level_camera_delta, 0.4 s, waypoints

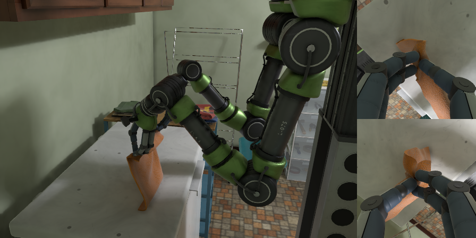R -68 426 1031, -22 97 4, 83 17 53, 0, tips 0 -8 145, 12 7 147, -12 -1 144. L -119 428 837, -22 97 5, -64 -18 75, 0, tips 0 12 145, 12 -5 146, -12 -6 147. Base. Camera 1496, 1 36 93, 100 -2 0

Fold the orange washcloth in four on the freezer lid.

R465534508499500492500t500514493i500486494m500493496 L465533508499500492499t500484492i500513494m500514493 B500500500
